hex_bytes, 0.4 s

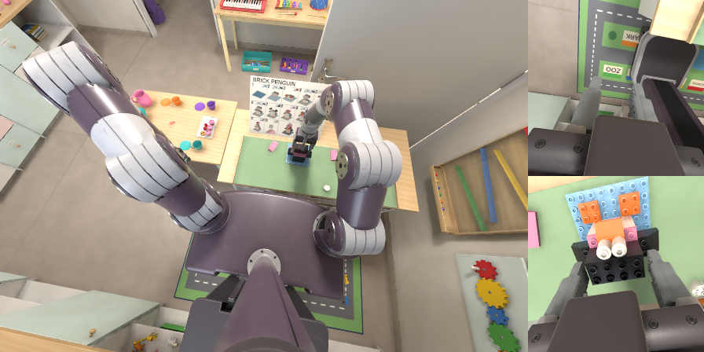R 192 774 456, 0 100 -1, 98 0 -17, 73. L -335 690 293, 0 100 0, 99 0 -17, 36. Base. Camera 898, 0 93 36, 100 0 0

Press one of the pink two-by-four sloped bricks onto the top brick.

80681F70680B7FC84637E8008008008008008009F1800800800
